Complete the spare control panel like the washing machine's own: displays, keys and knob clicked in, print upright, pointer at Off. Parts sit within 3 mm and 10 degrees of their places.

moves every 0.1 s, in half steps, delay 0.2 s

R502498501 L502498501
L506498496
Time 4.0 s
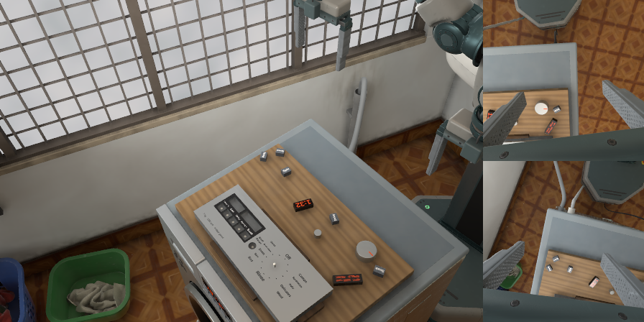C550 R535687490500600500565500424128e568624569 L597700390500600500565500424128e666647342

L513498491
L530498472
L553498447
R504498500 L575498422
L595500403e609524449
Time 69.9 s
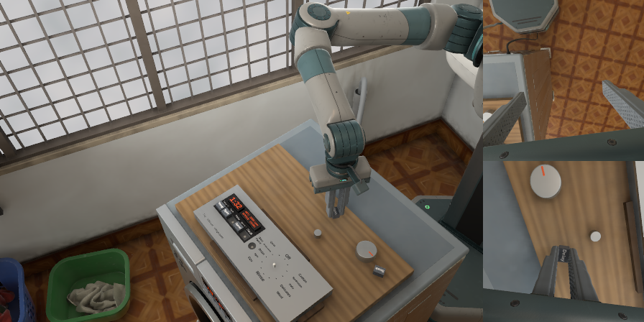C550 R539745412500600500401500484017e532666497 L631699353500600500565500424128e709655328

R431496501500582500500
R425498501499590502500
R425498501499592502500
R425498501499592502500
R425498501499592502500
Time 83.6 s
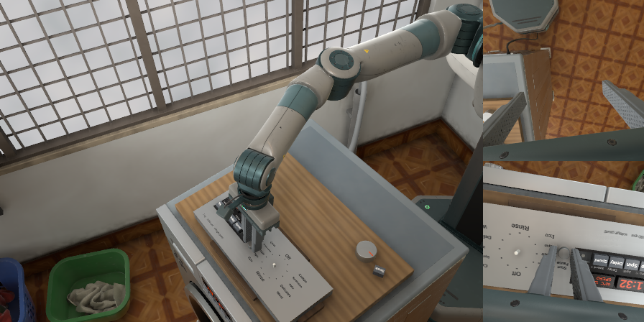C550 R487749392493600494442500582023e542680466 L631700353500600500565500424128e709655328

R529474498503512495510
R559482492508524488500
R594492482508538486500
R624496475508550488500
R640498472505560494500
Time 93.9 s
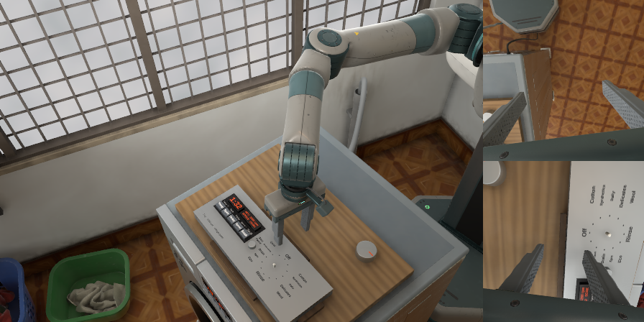C550 R518744394496600503412497453065e538673476 L632699353500600500565500424128e709655328

R645500481509514500500
R635502483506514501500e531486451
R609506488e525490459
R574512492503508499500
R541516497
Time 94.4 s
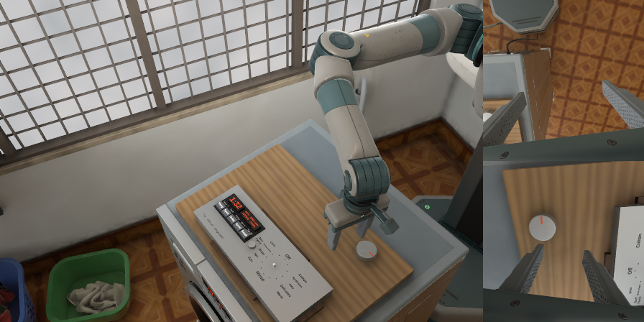C550 R548745389496599510407500463065e543669467 L632700353500600500565500424128e709655328

R518516499
R506512501
R501504503498500499500
hold
hold
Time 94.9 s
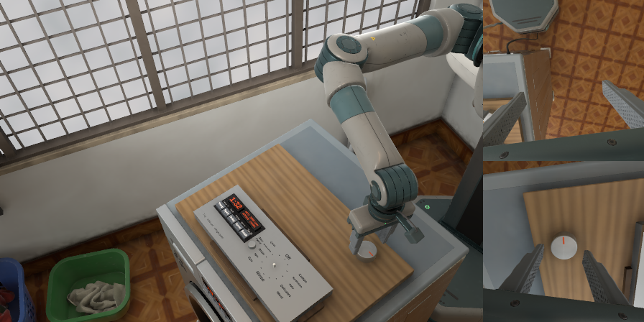C550 R556748388496599511406500465065e544670465 L631700353500600500565500424128e709655328

R501498503
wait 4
R498498504
hold
hold
R501508503
R502516501
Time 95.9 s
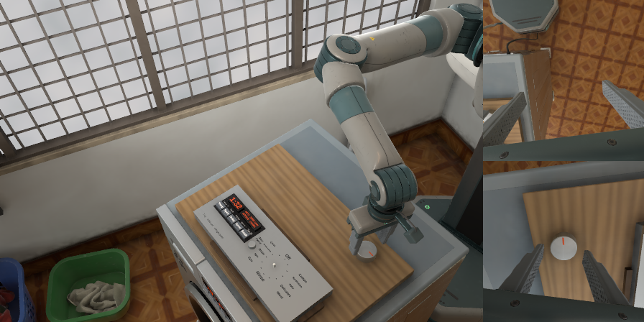C550 R555748388496599510406500465065e544670465 L631699353500600500565500424128e709655328

R502530501
R501536503
R501532503
R501520503
R501510503
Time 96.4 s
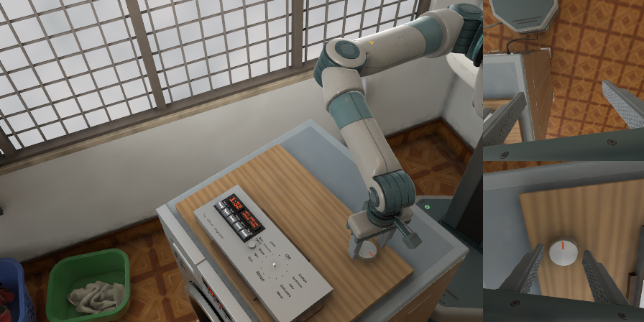C550 R556754388496599510406500465065e544674464 L631700353500600500565500424128e709655328

R501504503500500500460
R501500503500500500460
R501498503500500500460
R500498504500500500490
R500494504500500500490
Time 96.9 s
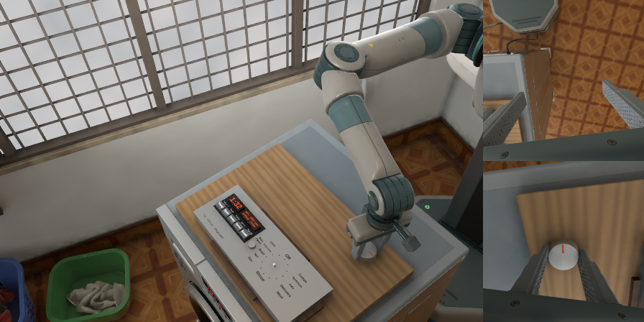C550 R556755388496599510406500465048e544675464 L631699353500600500565500424128e709655328

R500478504500500500490
R499456502
R495434502500496500500
R487426500500488500500
R464442497500470500500
R440466492500448500500
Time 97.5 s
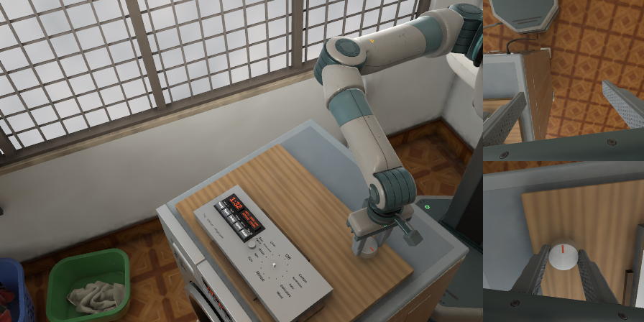C550 R555746388496599510407500463048e544670465 L631699353500600500565500424128e709655328

R414486487500428500500
R399494485500416500500
R391498483499410502500
R389500484499408502500
R389498484499406502500
